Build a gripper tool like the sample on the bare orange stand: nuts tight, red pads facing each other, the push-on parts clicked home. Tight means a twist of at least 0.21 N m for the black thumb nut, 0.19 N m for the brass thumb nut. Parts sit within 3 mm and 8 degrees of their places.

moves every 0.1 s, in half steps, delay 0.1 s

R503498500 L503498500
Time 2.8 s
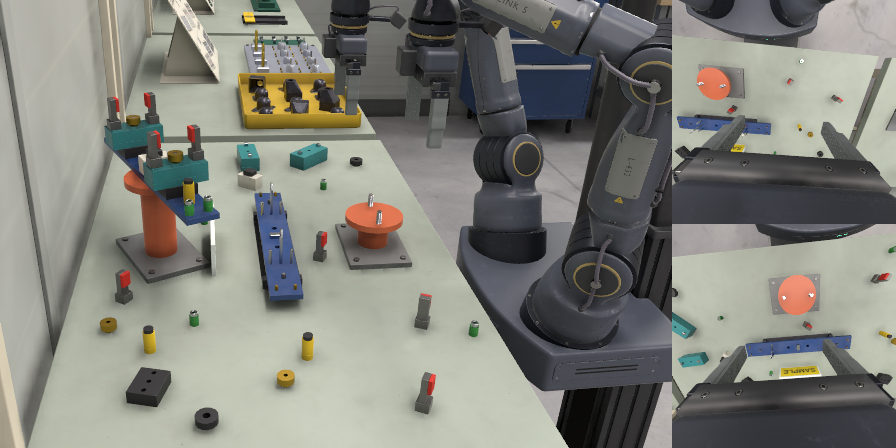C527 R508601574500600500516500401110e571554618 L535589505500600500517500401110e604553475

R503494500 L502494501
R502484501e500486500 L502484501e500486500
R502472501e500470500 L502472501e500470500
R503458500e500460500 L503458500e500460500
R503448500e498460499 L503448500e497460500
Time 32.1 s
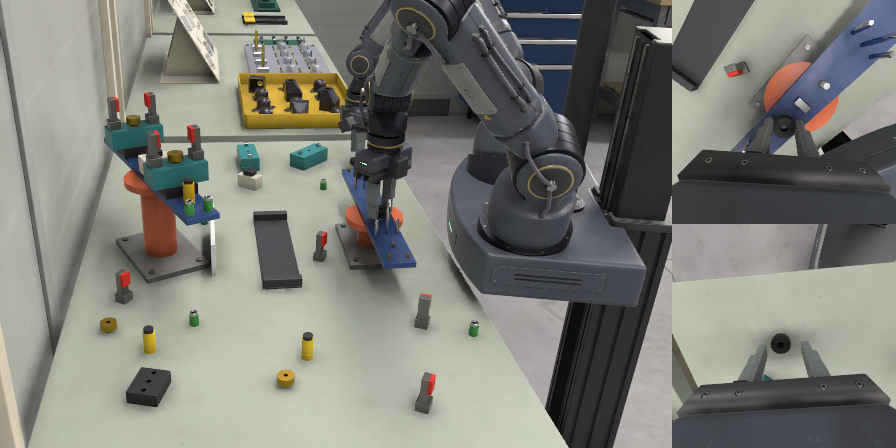C527 R519663670500600500517500401049e560538662 L526648556500600500574500567030e533540496

hold
hold
L501500498
hold
hold
hold
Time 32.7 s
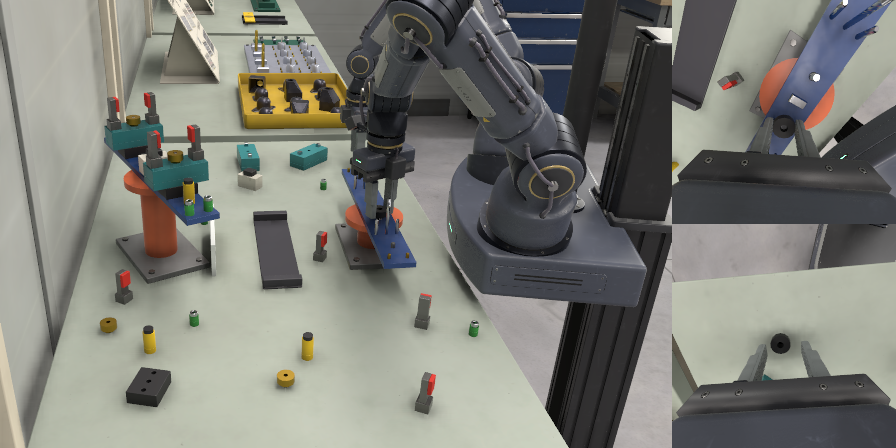C527 R519663670500600500517500401049e560538662 L526648556500600500582500557030e533541495

hold
hold
hold
hold
L501498498500500500510
L501500498500500500509
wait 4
L503498500
L504500498500470500500
L502502497500422500500
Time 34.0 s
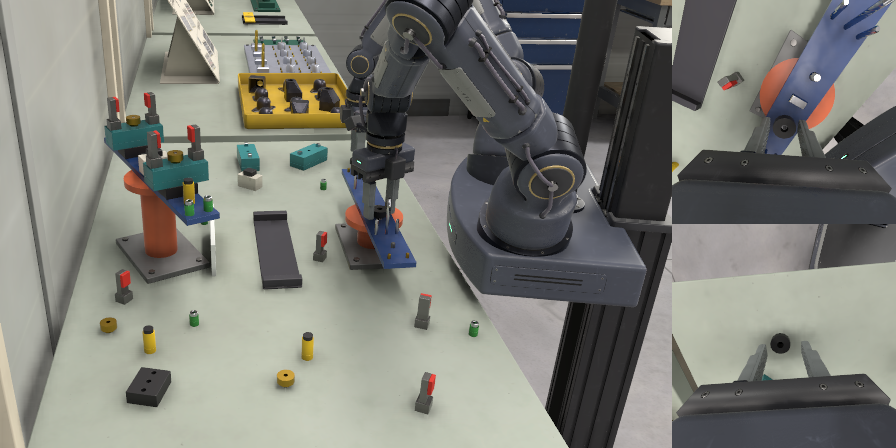C527 R519663670500600500517500401049e560538662 L526648556500600500582500557039e533541495

L502500497500394500500
L502500497500386500500
L501500498500386500500
L503498500500384500500
L503498500500386500500
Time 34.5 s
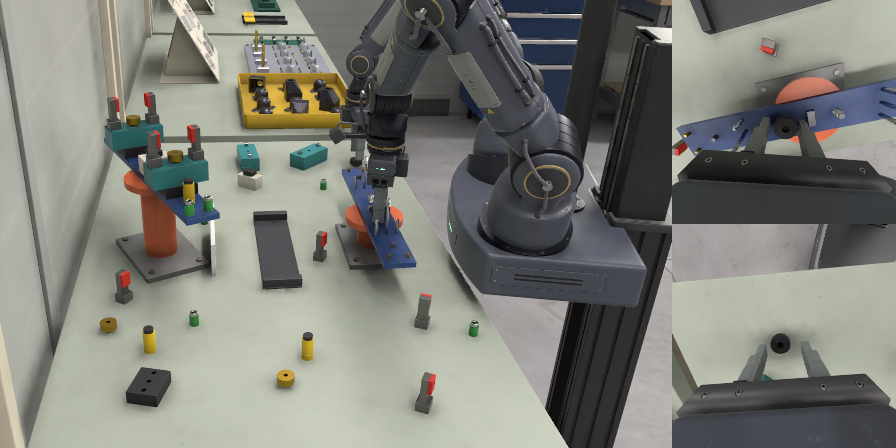C527 R519663670500600500517500401049e560538662 L526649556500600500503500600039e537535500

L501498498500386500500
L501500498500386500500
L501500498500384500500
L503498500500386500500
L503498500500386500500
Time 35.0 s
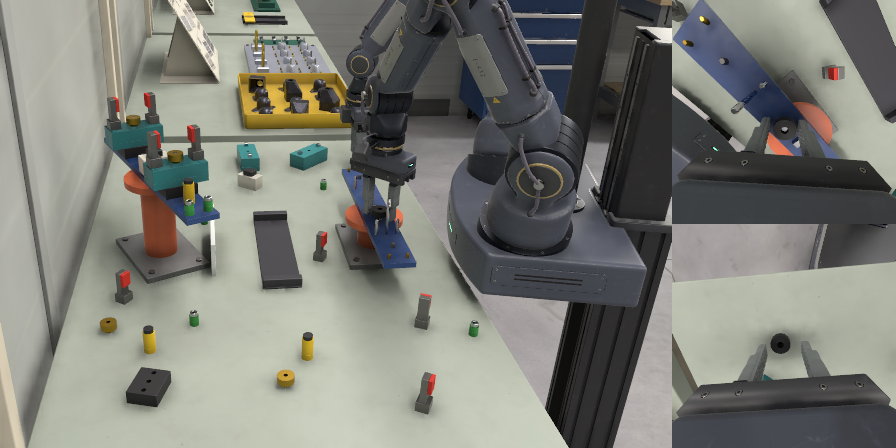C527 R519663670500600500517500401049e560538662 L526649556500600500413500549039e542530507

L502500497500384500500
L501500498500386500500
L501498498500386500500
L501498498500384500500
L502498497500386500500
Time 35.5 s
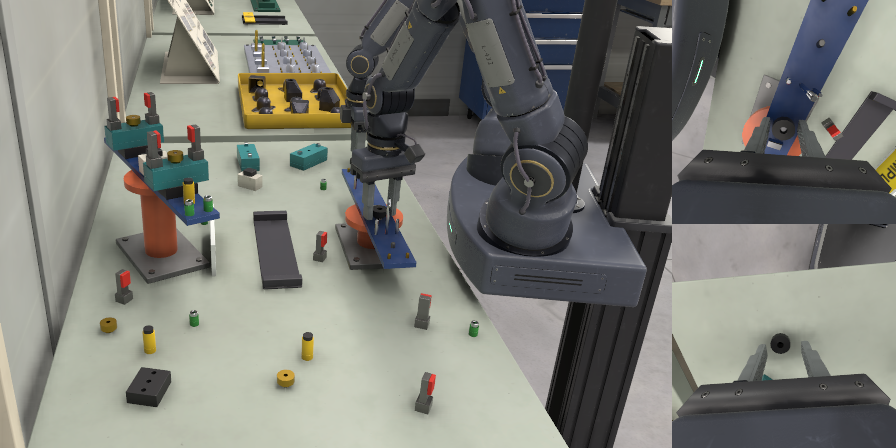C527 R519663670500600500517500401049e560538662 L526648556500600500416500445039e548527514

L503500500500386500500
L503500500500386500500
L501498498500384500500
L501498498500384500500
L501500498500388500500
